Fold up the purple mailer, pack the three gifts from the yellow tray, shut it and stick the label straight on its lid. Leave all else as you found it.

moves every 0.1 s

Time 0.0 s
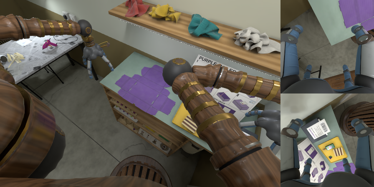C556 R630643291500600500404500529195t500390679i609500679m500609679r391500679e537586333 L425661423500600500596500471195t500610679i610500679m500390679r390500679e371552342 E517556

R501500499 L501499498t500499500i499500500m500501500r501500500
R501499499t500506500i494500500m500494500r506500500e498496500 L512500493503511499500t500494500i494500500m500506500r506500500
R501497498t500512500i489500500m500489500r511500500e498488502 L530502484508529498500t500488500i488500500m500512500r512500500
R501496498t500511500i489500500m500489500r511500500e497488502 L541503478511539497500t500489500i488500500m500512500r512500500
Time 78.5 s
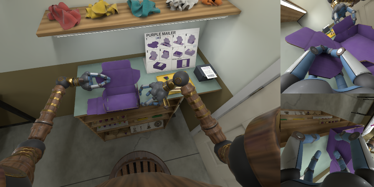C557 R512679357439579505432444547074t500453679i547500679m500547678r453500679e607662272 L447666385599509514515482403000t500507677i512504680m506489678r494491674e380650271 E493557

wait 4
R501499499m500502500
hold
hold
hold
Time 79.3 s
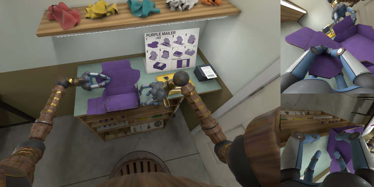C557 R512679357439579504432444547075t500453679i547500679m500547679r453500679e607662272 L447666385599509514515482403000t500507677i512504680m506489678r494491674e380650271 E493557

R501501490501504499500t500499500i501500500m501502501r499500500
R501502482501508499500t500497500i502500500m501504501r497500500
R499501479502510498500t500498500e515496477
R498502479502512497500m501504500e525489485
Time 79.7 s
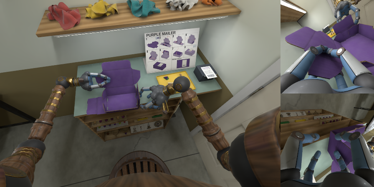C557 R512680351441580512436445553079t500451679i549500679m500550679r451500679e610662264 L447666385599509514515482403000t500507677i512504680m506489678r494491674e380650271 E493557

R497503480502514497500e525488489
R496503483501515497500e518491494
R494502487501516496500m501501500e510494501
R492501490501516496500m501500500e503497507
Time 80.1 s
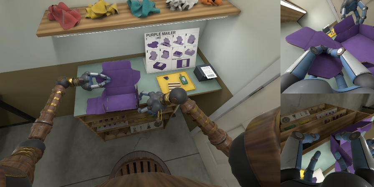C557 R510681345450582527447446566082t500451679i549500679m500552679r450500679e618658261 L447665385599509514515482403000t500507677i512504680m506489678r494491674e380650272 E493557

R491501492500516496500e497500511
R492502494500515496500m502499500e494502514
R494501500500509498500e495502515
R496500507500503499500m502499500e497500515
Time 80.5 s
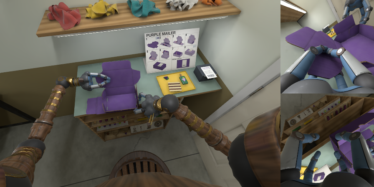C557 R507682344461584536459448575080t500451679i549500679m500551679r450500679e618658266 L447666385599509514515482403000t500506677i512504680m506489678r494491674e380650272 E493557

R497500511m501499500e498498516
R498500511e499498515
R498500511i501500500e497501511
R498500510
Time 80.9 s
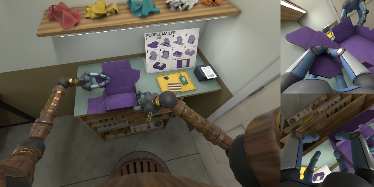C557 R506682349461585536459449576078t500451679i549499679m500549679r450500679e617657271 L447666385599509514515483403000t500506677i512504680m507489678r494491674e380650271 E493557

R499500506i501501500m502501500
hold
Ri500502500
Rm502503501
R500500500
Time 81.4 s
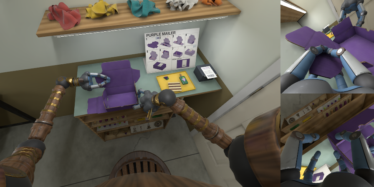C557 R506682351461585536459449576078t500451679i550499679m500548678r450500679e616658272 L447666385599509514516483403000t500506677i512504680m507489678r494491674e380650271 E493557

R499499503i500502500 L501498500501499500500
R498499507i500503500 L501497501502499500500
R498500508i499503500 L501497501503500501500
R498500508m503503501 L501497501503500501500
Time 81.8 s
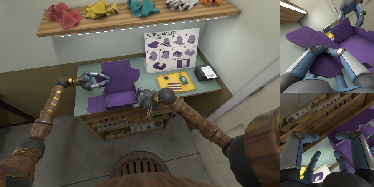C557 R505682353461585536459449576079t500451679i550499679m499549679r450500679e614658273 L447665386598509515516486402000t500506677i512504680m507489678r494491674e380650272 E493557

R498500508 L501497501504500500500
R498499509 L502498501504500500500
R498499508m503503500 L502498501504500501500
R498500508 L502498500504500501500
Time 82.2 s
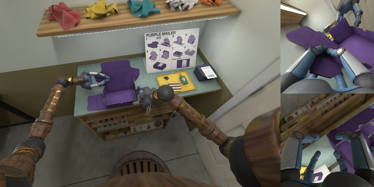C557 R505682357461585536459449576079t500451679i550499679m499549679r450500679e612659276 L446664387598509515516492402000t500506677i512504680m507489678r494491674e380650272 E493557

R498500509m503504500 L502498500505500501500
R498499509i500503500 L502498501505500501500
R497500508 L503499501505500501500
R498500508i500503500e490504503 L502500500505500501500
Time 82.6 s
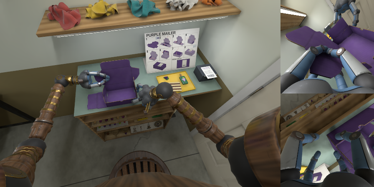C557 R504682361461585536459449576079t500451679i550499679m499549678r450500679e609660278 L446664388598509516516500401000t500506677i512504680m507489678r494491674e381650272 E493557

R498500509m504504501 L502501500505500501500
R497499508i500504500 L503502500504500501500
R498500504 L503503500503500500500
R499500502m505505502 L504504499e498498505
